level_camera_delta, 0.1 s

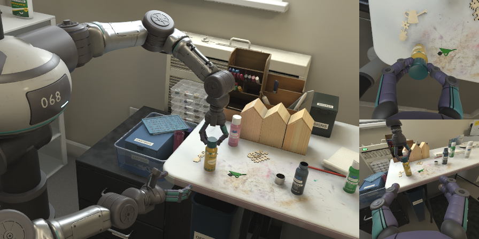R 28 552 716, 67 12 73, 73 5 -68, 61, tips 0 -37 96, 8 36 97, -8 36 97. L 129 568 927, 0 100 0, 97 0 -26, 19, tips 0 16 95, 8 -13 96, -8 -17 96. Camera 660, 3 48 88, 100 -7 0

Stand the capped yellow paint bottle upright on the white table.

R500500500500500500501t500500500i500500500m500500500 L500501500500500500485t500482493i500513495m500517494
